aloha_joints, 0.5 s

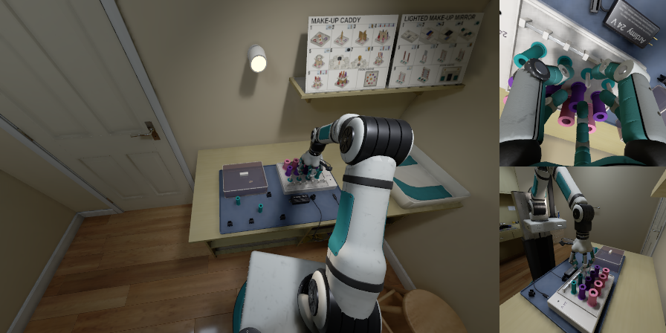R joints 2 39 93 -2 47 -82, 649 -26 148, 2 -2 -100, 16 99 -2, 48, tips 0 -32 147, 31 -10 147, 19 27 147, -19 25 147, -29 -9 147. Torso joints 745. Base. Camera 20 198 868, 64 10 -76, 16 -99 0
[0.036, 0.685, 1.615, -0.028, 0.815, -1.426, 0.30, 0.000, -0.032, 0.147, 0.031, -0.010, 0.147, 0.019, 0.027, 0.147, -0.019, 0.025, 0.147, -0.029, -0.009, 0.147, 0.745, 0.000, 0.000, 0.000]

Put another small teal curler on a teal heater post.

[-0.129, 0.527, 1.888, -0.026, 0.714, -0.852, 0.31, 0.000, -0.033, 0.147, 0.031, -0.010, 0.147, 0.020, 0.027, 0.147, -0.019, 0.025, 0.147, -0.030, -0.010, 0.147, 0.745, 0.000, 0.000, 0.000]
